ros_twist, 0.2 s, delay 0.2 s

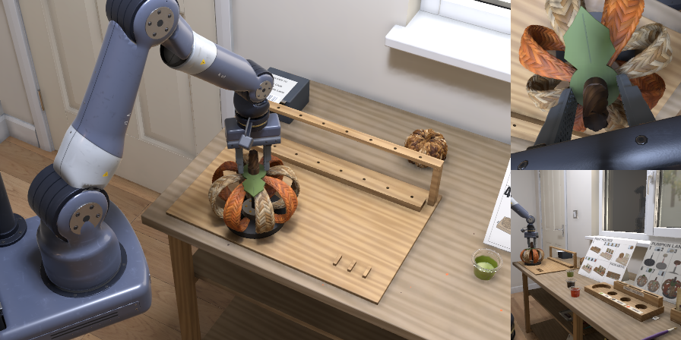R 467 114 906, 0 0 -100, -96 28 0, 45. Base. Camera -55 -1100 2115, 29 67 -68, 91 -41 -2

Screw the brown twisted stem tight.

twist: {linear: {x: -0.001, y: -0.002, z: 0.072}, angular: {x: 0.00, y: 0.00, z: 0.00}}
gripper: {position: 0.045}
cmd_vel: {linear: {x: 0.000, y: 0.000}, angular: {z: 0.00}}
